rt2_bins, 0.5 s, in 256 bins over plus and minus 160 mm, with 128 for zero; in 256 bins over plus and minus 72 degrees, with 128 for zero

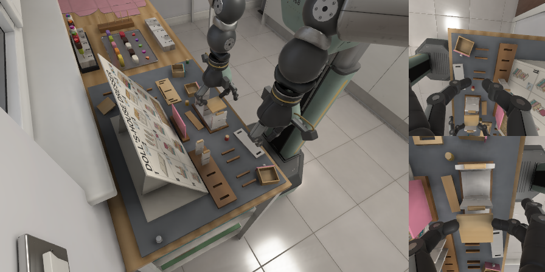R 446 18 908, 1 -1 -100, -100 -6 -1, 48, tips 0 -36 132, 23 78 145, 0 29 131, -23 78 145. L 445 277 1011, 0 0 -100, 100 2 0, 16, tips 0 17 145, 23 -103 129, 0 -16 147, -23 -103 129. Base. Camera 747 492 1471, -29 -51 -81, -89 44 5

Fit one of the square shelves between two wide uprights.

0 126 127 115 128 124 124 189 128 128 128 128 128 128 128 128 128 128 128 128 128 128 128 128 128 128 223 128 128 128 128 128 128 128 128 128 128 128 128 128 128 128
